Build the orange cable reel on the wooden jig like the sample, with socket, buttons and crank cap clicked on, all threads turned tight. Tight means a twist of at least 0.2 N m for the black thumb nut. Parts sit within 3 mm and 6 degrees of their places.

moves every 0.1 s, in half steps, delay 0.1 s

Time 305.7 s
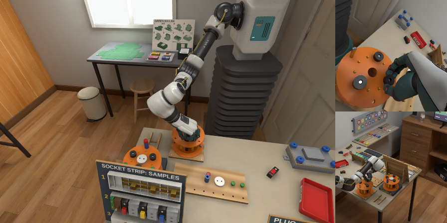C541 R516644372500600500599500487019t515531624i524564625m506565625r490540563l479540556e522606443

R502496503498590501500r500500497l500500498
R502498506498604501500t501516495l500500498
R502498503500604500500m500490496r500501497l500500498
R502498503500604500500
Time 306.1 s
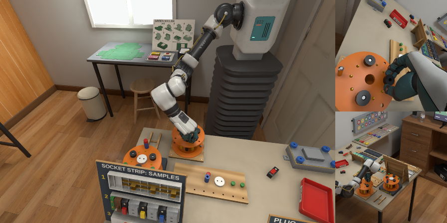C541 R516644372499600500573501432019t514531624i524564625m506565626r490540559l479540553e515612463

R504498502500604500500t503516495r500501498l500501498
R504498502498602501500
R503498500498604501500
R503498500501604502500r500501499
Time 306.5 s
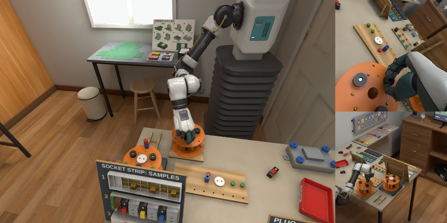C541 R516644372500600500507500400019t514530624i524563625m507564625r490541557l478541551e525622471

R503498500501604502500
R503498500501606502500
R503498500501608502500
R503498500501612502500
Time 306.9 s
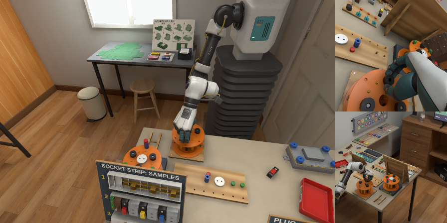C541 R516644372501600500435501424019t514530624i524563625m507564625r490542556l478541551e549629460

R503498500502612503500
R502498499504612502500
R502498499501612502500
R503498500501596502500t504518495i498492498r499501499
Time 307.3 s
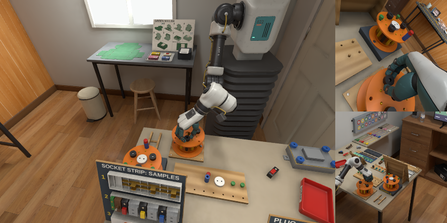C541 R516644372501600500400501496019t514530624i524563625m507564625r490542556l478541551e560623443

R503496500501554502500
R501496502500516500500
hold
hold
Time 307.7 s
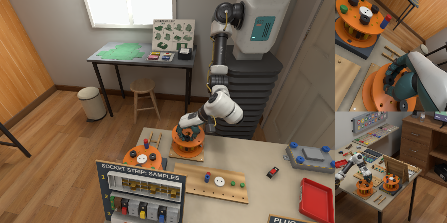C541 R516644372500600500404500530019t515530624i524563625m507564625r489543556l478541551e561620438

R503496500500496500500t502511497i499495499m499495498
R503496500500486500500t500502500i500499500m500499500
R503496500500448500500t500498500i500502500m500502500
R501496502499410498500t500496500i500503500m501504500
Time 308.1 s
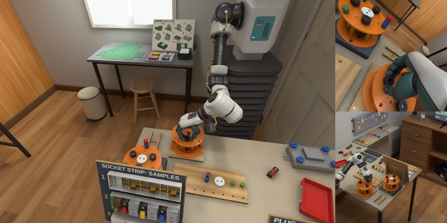C541 R516644372500600500402500521021t515528625i524564626m506565626r489543556l478541551e561622442

R502496503499392498500t500495500i500506500m500506500r500499501l500499501
R502496503498390501500t500495500r500499502l500499504
R502496503498390501500t500497500r500498506l500499503
R501498504500388500500t500499500r500499504l501499506
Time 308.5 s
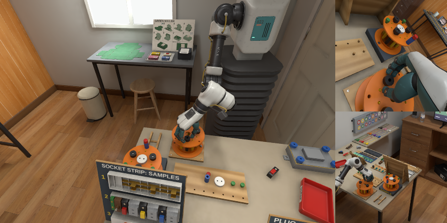C541 R516644372500600500416500446032t515523625i524570626m506570626r490542558l478540553e552629458

R501496504500390500500l501499504
R501496502499392498500r500500502l501499504
R503496500499394498500t500501500
R501496502499394498500r500500502
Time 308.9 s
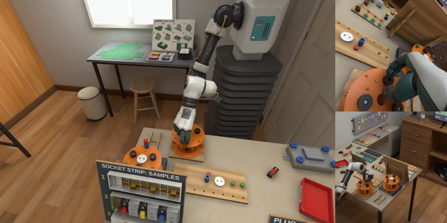C541 R516644372499600501481500402033t515523625i524570626m506571626r490541562l478539559e528623470

R501498502500396497500r500500502
R498496501500398497500r500500502
R498496501500400497500r500500502
R500494500500400497500
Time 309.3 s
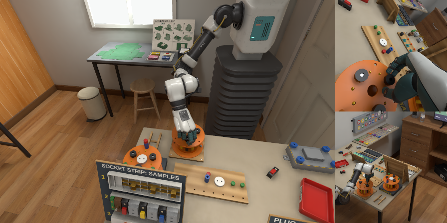C541 R516644372499600500554501416032t515523625i524570626m506571626r490541565l479539559e515613465

R500494500500398497500
R500496500500392500500
R503496500500410500500
R506494501500450500500
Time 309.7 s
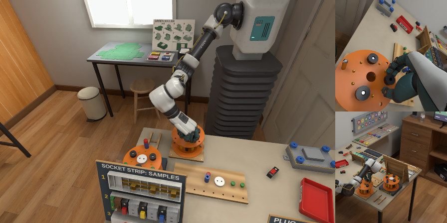C541 R516644372500600500597500475032t515523625i524570626m506571626r490541566l479539559e521607445

hold
hold
hold
hold
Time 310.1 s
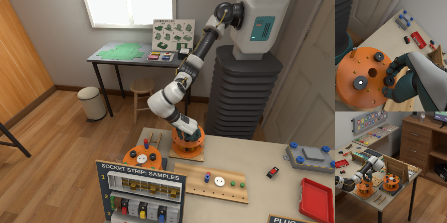C541 R516643372500600500599500488032t515523625i524570626m506571626r490541566l479539559e522606443

hold
R503498500
hold
hold
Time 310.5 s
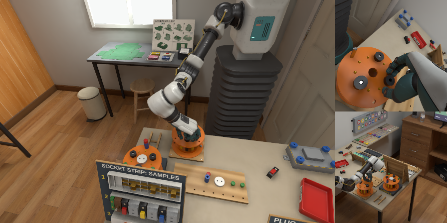C541 R516644372500600500599500488032t515523625i524570626m506571626r490541566l479539559e523606443

Rt500505500i500494500m500495500
Rm500494500
Rt500505500i499494500m500494500
Rt500501499i499499499m500499499
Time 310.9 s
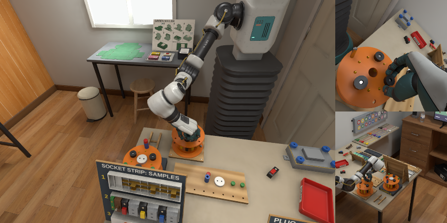C541 R516644372500600500599500488023t515528625i524565626m506567626r490541566l479539559e523606443

Rt500505498i499497499m500497498r500500499l500500499
Rt501511497i499495498m500495497r500500497l501500497
R501496502500506500500t501512497i499494499m500494498
R501496502500542500500m500494498r500500497l501501497
R501496502500584500500r500500497l501501497
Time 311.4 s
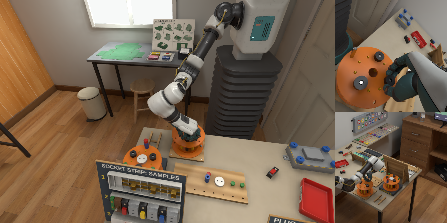C541 R516644372500600500598500483020t515530624i523564625m507566625r490541563l479539557e521607447

R502496503500604500500t501511497i499493498m499493498
R502498503498606501500t501514496i499491497m499491497r500501497l500500498
R503498500498604501500l500500498
R503498500498604501500t502514496r500501497l500500498
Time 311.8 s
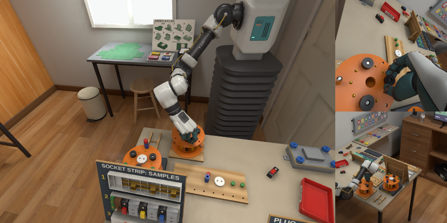C541 R516644372500600501562501422019t515531624i524564625m506566625r490541559l479540554e516614467

R503498500498604501500l500501498
R502498499500602500500r500501498
R502498499500602500500l500501499
R502498499501604502500
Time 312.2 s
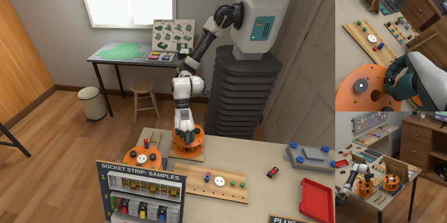C541 R517644372501600500491500400019t515531624i524564625m506565625r490542557l478541551e530624470

R502498499501608502500
R502498499501612502500
R500498500502612503500
R500498500502612503500
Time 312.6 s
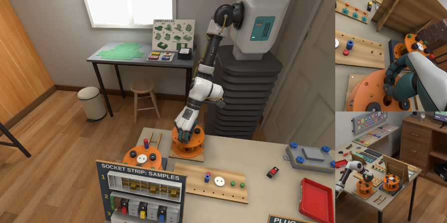C541 R517644372502600499423501437019t515531624i524564625m506565625r490542556l478541551e554629457

R501498502502614503500t501514496m500493498r499501499l500501500
R501498502501612502500t500513496i499493498m500494498
R501496502501598502500t500512496
R501496502501558502500
